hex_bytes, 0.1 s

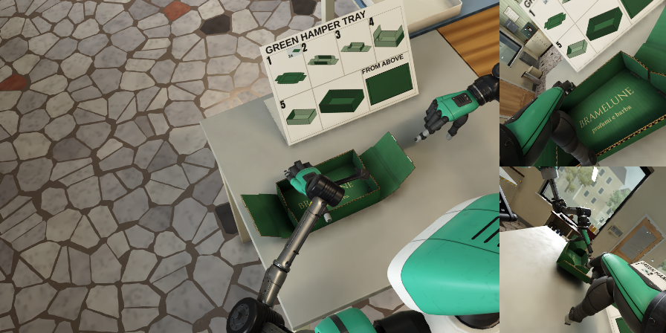R 330 1221 872, -45 88 -17, -81 -48 -33, 69, tips 15 -12 123, 15 101 125, 6 44 74, -10 40 66, -21 39 59. L 13 1278 752, -1 100 0, 36 0 -93, 96, tips 15 36 106, 21 -130 107, 4 -131 108, -12 -131 105, -30 -124 85. Base. Camera 1327, -10 83 55, 99 12 0

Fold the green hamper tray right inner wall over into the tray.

8008008008008008003D180080080082680D8007F38408F3800800800800800800800800800800800800000800800800800800800800800800800800800800800800800800800
